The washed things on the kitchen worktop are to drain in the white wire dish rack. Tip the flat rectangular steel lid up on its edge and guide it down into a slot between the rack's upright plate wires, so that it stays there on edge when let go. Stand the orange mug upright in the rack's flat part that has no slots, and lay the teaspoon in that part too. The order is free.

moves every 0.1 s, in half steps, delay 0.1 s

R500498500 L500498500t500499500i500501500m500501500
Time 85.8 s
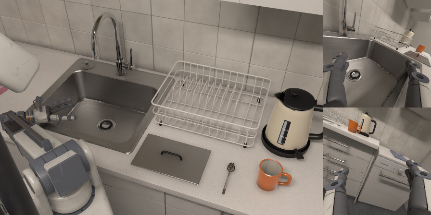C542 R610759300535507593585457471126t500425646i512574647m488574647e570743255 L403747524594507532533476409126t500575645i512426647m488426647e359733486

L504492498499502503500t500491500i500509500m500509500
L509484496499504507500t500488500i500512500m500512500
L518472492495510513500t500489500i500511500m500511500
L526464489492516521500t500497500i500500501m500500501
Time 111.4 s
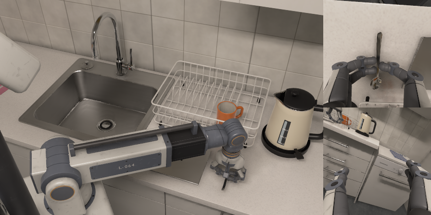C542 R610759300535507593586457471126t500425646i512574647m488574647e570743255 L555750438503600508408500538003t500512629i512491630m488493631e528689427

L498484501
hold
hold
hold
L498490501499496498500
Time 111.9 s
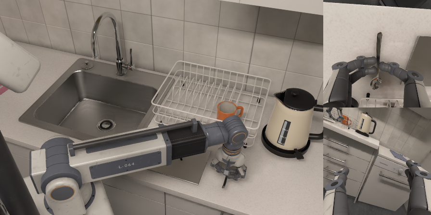C542 R610759300535507593586457471126t500425646i512574647m488574647e570743255 L555749438503600508408499538003t500512629i512491630m488493631e528687427

L498480501497492497500
L497474503494486496500
L495474504491480495500
L494474507491474495500
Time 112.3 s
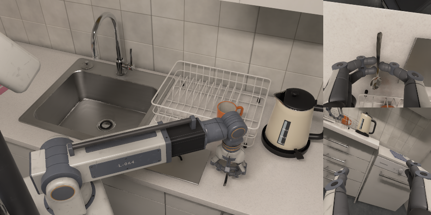C542 R610759300535507593586457471126t500425646i512574647m488574647e570743255 L555745438505600505404503529003t500512629i512491630m488493631e527684429

L493470510489470494500
L494470516489468494500
L491470519489466496500
L490470522489464496500
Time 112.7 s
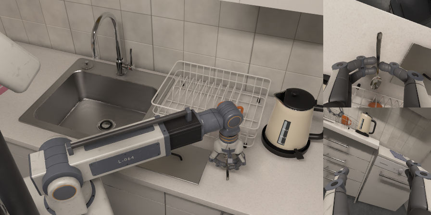C542 R610759300535507593586457471126t500425646i512574647m488574647e570743255 L554738441508600498400508503003t500512629i512491630m488493631e525679434

L490470522489462496500
L489472525490462498500
L489474525491464500500
L490478526491464500500
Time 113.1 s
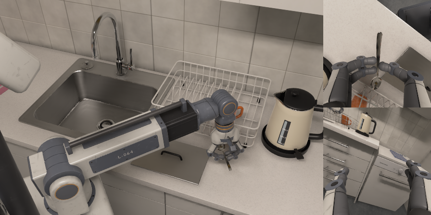C542 R610759300535507593586457471126t500425646i512574647m488574647e570743255 L552733446511599494403509476003t500512629i512491630m488493631e522675440

L490478526491462500500
L490478526491462500500
L489478525492462501500
L490480526492464501500
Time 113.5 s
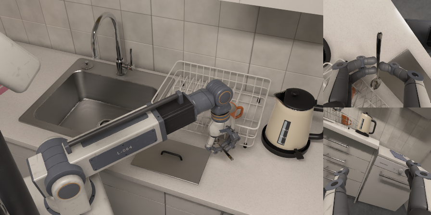C542 R610759300535507593586457471126t500425646i512574647m488574647e570743255 L550729452513599491414506449003t500512629i512491630m488493631e519672446

L490482526492464501500
L490482526492462501500
L491482524490462502500
L491482524491464504500
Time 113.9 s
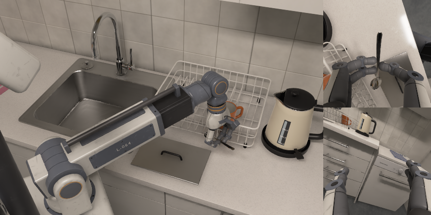C542 R610759300535507593586457471126t500425646i512574647m488574647e570743255 L548726457514598488431501428003t500512629i512491630m488493631e517670451

L492484526493464503500
L492486526493462503500
L492486526493462503500
L493486525491464504500
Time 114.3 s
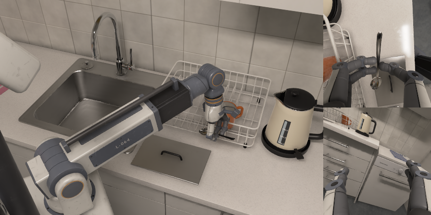C542 R610759300535507593586457471126t500425646i512574647m488574647e570743255 L547723462515598487452495412003t500512629i512491630m488493631e516668456

L493486525491464504500
L492486527493462503500
L492486526493462503500
L492488526491464504500
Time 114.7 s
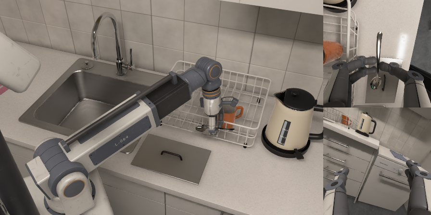C542 R610759300535507593586457471126t500425646i512574647m488574647e570743255 L546721467516598485475490404003t500512629i512491630m488493631e515666462

L493490525492464506500
L494490527492464506500
L494490527492462506500
L493490529492462506500
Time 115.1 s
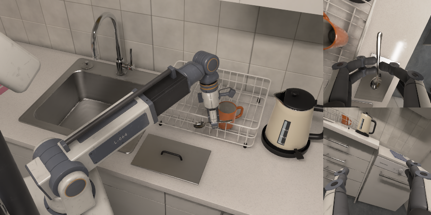C542 R610759300535507593586457471126t500425646i512574647m488574647e570743255 L545719472517597483501483402003t500512629i512491630m488493631e515664467

L493490529492464506500
L492490527492464506500
L494492527492464506500
L494492527492464506500
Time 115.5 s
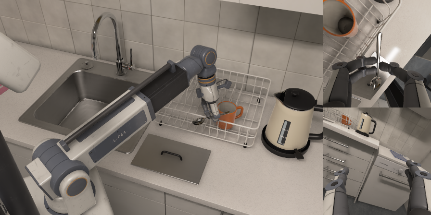C542 R610759300535507593586457471126t500425646i512574647m488574647e570743255 L544718479517597481531477408003t500512629i512491630m488493631e514663473

L495492528492464506500
L493494529492462506500
L493494529492462506500
L493494529492464506500
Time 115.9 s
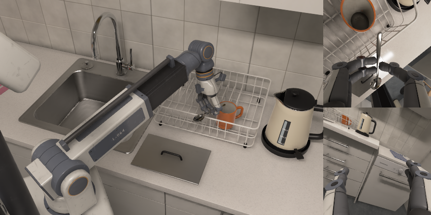C542 R610759300535507593586457471126t500425646i512574647m488574647e570743255 L543717484518596480556473421003t500512629i512491630m488493631e513662479

L495494528491464508500t500497499m500503497
L495496528491464508500
L494498527492464508500
L492498527492464508500
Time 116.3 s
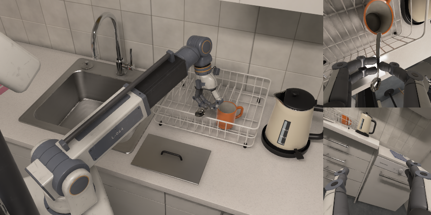C542 R610759300535507593586457471126t500425646i512574647m488574647e570743255 L542716490518596479575473440002t500512630i512492630m488494629e513662485

L493498529491464508500
L493500529491464508500i500502499m500501500
L493502529492464508500t500498499m500501501
L493502529492464508500m500501501
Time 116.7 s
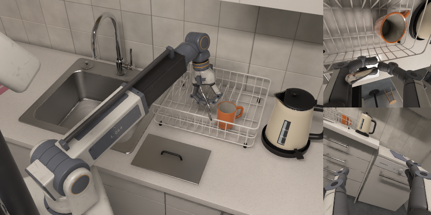C542 R610759300535507593586457471126t500425646i512574647m488574647e570743255 L541717496518596477588474461000t500509628i512493629m488494629e512662491

L493502529492464508500i500501500m500502500
L492504527493464510500
L490506526493464510500i500501500m500502499
L490508526493464510500
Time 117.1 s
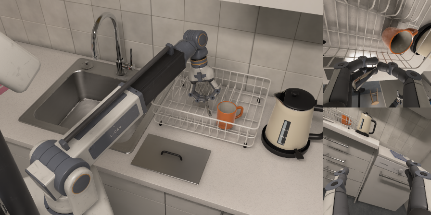C542 R610759300535507593586457471126t500425646i512574647m488574647e570743255 L540718502518596477597480490000t500509628i512494629m488495629e512664497

L490510526493464510500t500499500
L489512525494464511500
L486516523494464511500m500502499
L483520521494464511500i500501500
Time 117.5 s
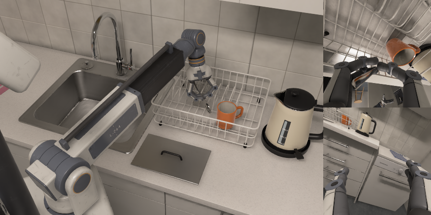C542 R610759300535507593586457471126t500425646i512574647m488574647e570743255 L538721507516596477598487513000t500508629i512495629m488495629e511666502

L482524519496462511500
L481530517499464512500m500503499
L479538516501464513500
L480546513505468515500
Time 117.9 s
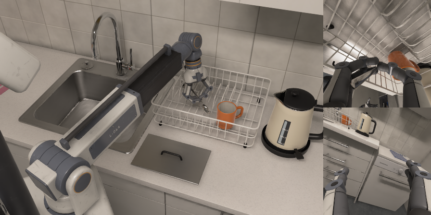C542 R610759300535507593586457471126t500425646i512574647m488574647e570743255 L533729511513597480591496542000t500509629i512495629m488496630e509671504

L480550509509470516500
L486552504515478515500t500498499
L492548501519488513500i500501500
L496546500515496509500m500503498
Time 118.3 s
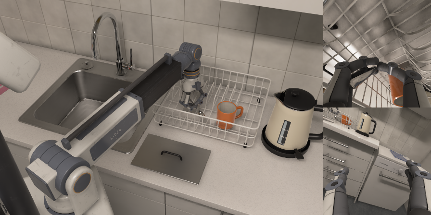C542 R610759300535507593586457471126t500425646i512574647m488574647e569743255 L531740512505600491585500553000t500508629i512496629m488496630e510679499

L497544499t500499500
L497536499
L498526501
L498512501
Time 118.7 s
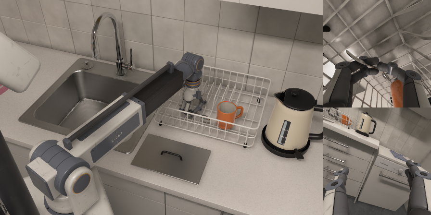C542 R610759300535507593586457471126t500425646i512574647m488574647e570743255 L531747512505600493584500554000t500509629i512496630m488497628e511686498

Lm500501500
L499500498
hold
hold
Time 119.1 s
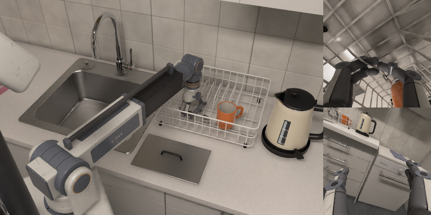C542 R610759300535507593586457471126t500425646i512574647m488574647e569743255 L531748512505600493584500554000t500509629i512496630m488497628e511686498

L498502501
L498508501500498500500
L497510499
L499510498t500498499i500502499m500500502
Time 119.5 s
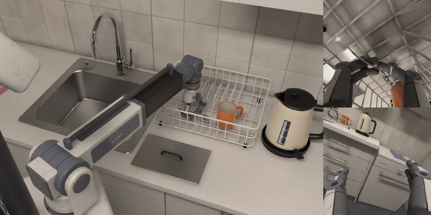C542 R610759300535507593586457471126t500425646i512574647m488574647e569743255 L531749512505600493584500554000t500509629i512496630m488497628e510688498

L499510498
L500510500t500498499i500501500m500501500
L498508501t500498499m500502500
L498498501
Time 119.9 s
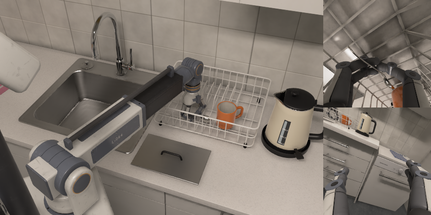C542 R610759300535507593586457471126t500425646i512574647m488574647e570743255 L531751512505600493584500554000t500507628i512497629m488497629e511689498

hold
Lt500498499
hold
Li500501500
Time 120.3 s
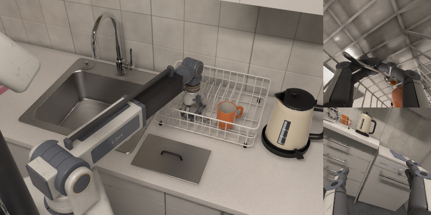C542 R610759300535507593586457471126t500425646i512574647m488574647e570743255 L531751512505600493584500554000t500507628i512497629m488498630e511689498

hold
hold
Lt500500499i500499501m500499500
Lt500504500i500494501m500494500
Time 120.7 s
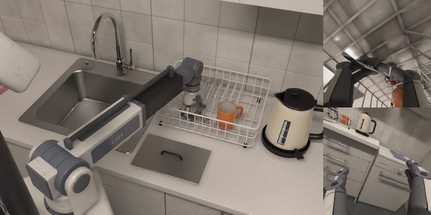C542 R610759300535507593586457471126t500425646i512574647m488574647e570743255 L531751512505600493584500554000t500507628i512497629m488498630e511689498

Lt500509502i500489502m500488501
Lt500510502i500488502m500487501
Lt500507501i500488502m500491501
Lt500505500i500490501
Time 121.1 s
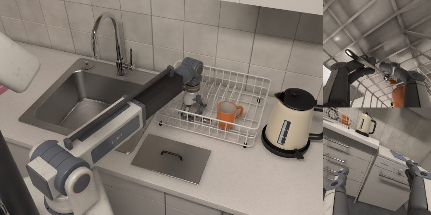C542 R610759300535507593586457471126t500425646i512574647m488574647e570743255 L531751512505600493584500554011t500515629i512487630m488486631e511689498

Lt500503500i500492501
hold
L497490499t500500501
L497474499i500497502
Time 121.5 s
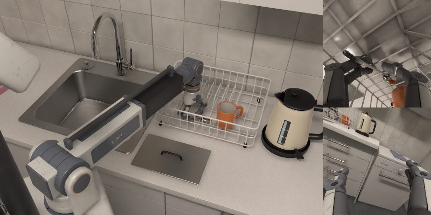C542 R610759300535507593586457471126t500425646i512574647m488574647e569743255 L531751512504600493584500554018t500518629i512481630m488484631e511689498

L500450500t500499500i500501501
L500428500i500503500
L497412499i500504500
L497400499
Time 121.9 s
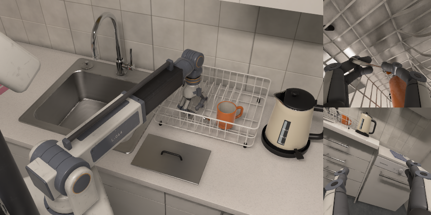C542 R610759300535507593586457471126t500425646i512574647m488574647e570743255 L531735512505600493584500554016t500517629i512483631m488484631e511678497

L498402501i500502500
L500412500
L497432499
L497452499
